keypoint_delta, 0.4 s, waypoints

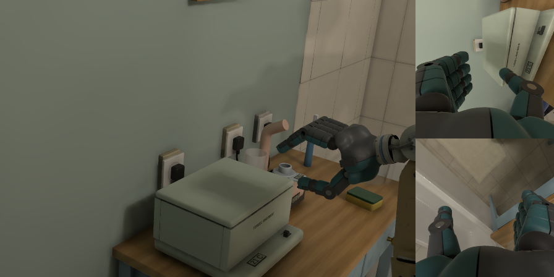R 845 609 1366, 0 100 -1, -99 0 -16, 156, tips 0 -96 181, 43 93 184, 14 93 184, -14 93 184, -43 93 184. L 243 451 1075, -74 42 53, 34 91 -25, 69, tips 0 49 180, 43 -46 183, 14 -46 183, -14 -46 183, -43 -46 183. Camera 1500, 3 36 93, 100 -7 0

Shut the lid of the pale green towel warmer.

done
